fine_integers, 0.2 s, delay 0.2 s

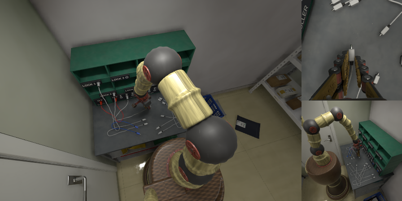R 504 72 903, 8 -18 -98, -93 -37 -1, 12. Base. Camera 41 175 1825, 48 -13 -87, -26 -97 0
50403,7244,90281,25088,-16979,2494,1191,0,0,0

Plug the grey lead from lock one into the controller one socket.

54034,15615,90547,29165,-9364,3047,4,-13,-3,2
